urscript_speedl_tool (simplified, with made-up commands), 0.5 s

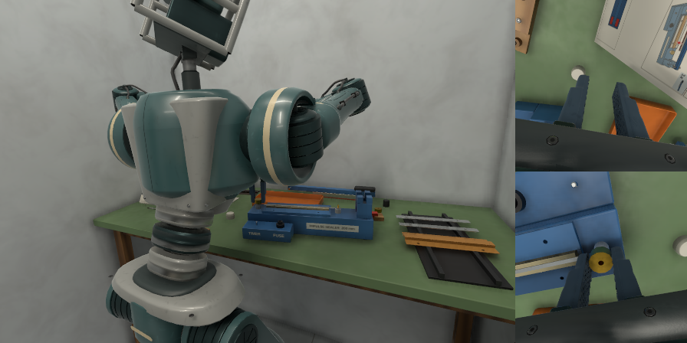R -14 290 835, 0 100 0, -96 0 28, 24. L -171 203 980, -1 100 0, 36 0 93, 28. Base. Camera 391, -1 23 97, 100 6 0

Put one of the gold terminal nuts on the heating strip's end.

right: speedl(in_tool([0.001, 0.000, 0.007, 0.01, -0.01, 0.00]), a=5)
right: rq_move(255)
left: speedl(in_tool([0.000, 0.000, 0.000, 0.00, 0.00, 0.00]), a=5)
left: rq_move(191)
set_base([0.000, 0.000, 0.000])
